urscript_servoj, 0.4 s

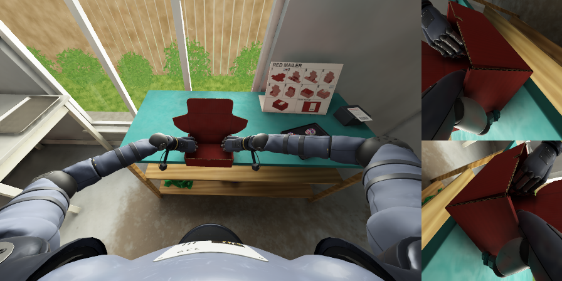R joints 68 42 -106 94 57 -16 -29, 546 -103 820, 51 -1 -86, 2 100 0, 15, tips 16 34 122, 20 64 125, 4 65 125, -13 63 121, -27 65 109. L joints 43 42 -70 95 -120 36 124, 546 114 818, 53 5 -85, 2 100 7, 3, tips 14 -37 122, 17 -55 123, 5 -56 123, -13 -56 121, -28 -58 110. Torso joints 745. Base. Head 0 53. Camera 120 -1 1449, 61 0 -79, 0 -100 0
servoj([1.1949, 0.7285, -1.8490, 1.6431, 0.9951, -0.2793, -0.4998]) # right
rq_move(216) # right
set_thumb([0.016, 0.034, 0.122]) # right
set_index([0.020, 0.064, 0.125]) # right
set_middle([0.004, 0.065, 0.125]) # right
set_ring([-0.013, 0.063, 0.121]) # right
set_little([-0.027, 0.065, 0.109]) # right
servoj([0.7579, 0.7269, -1.2217, 1.6533, -2.0920, 0.6331, 2.1701]) # left
rq_move(246) # left
set_thumb([0.014, -0.037, 0.122]) # left
set_index([0.017, -0.055, 0.123]) # left
set_middle([0.005, -0.056, 0.123]) # left
set_ring([-0.013, -0.056, 0.121]) # left
set_little([-0.028, -0.058, 0.110]) # left
set_torso([0.745])
set_base([0.000, 0.000, 0.0000])
set_head([0.0000, 0.9208])

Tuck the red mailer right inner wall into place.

servoj([1.1454, 0.7570, -1.7878, 1.6742, 0.9135, -0.2930, -0.4746]) # right
rq_move(254) # right
set_thumb([0.020, 0.073, 0.102]) # right
set_index([0.020, 0.043, 0.117]) # right
set_middle([0.004, 0.053, 0.120]) # right
set_ring([-0.013, 0.059, 0.122]) # right
set_little([-0.027, 0.061, 0.109]) # right
servoj([0.7611, 0.7539, -1.2232, 1.6288, -1.9011, 0.5521, 2.0043]) # left
rq_move(255) # left
set_thumb([0.021, -0.073, 0.103]) # left
set_index([0.020, -0.038, 0.115]) # left
set_middle([0.005, -0.049, 0.120]) # left
set_ring([-0.012, -0.051, 0.119]) # left
set_base([0.000, 0.000, -0.0002])
